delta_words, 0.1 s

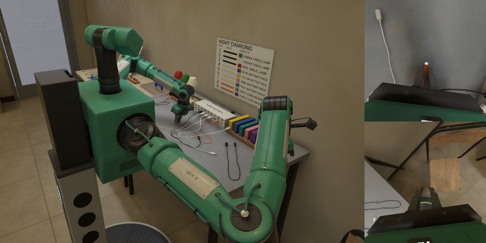R 324 507 690, 25 97 0, -2 0 -100, 25. L -24 702 1407, -24 94 26, 74 0 67, 12. Base. Camera 723, 0 45 89, 100 -1 0

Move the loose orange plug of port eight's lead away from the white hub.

R right 0 L left 21 up 15 near 10 cw 3 close 12 B500500500
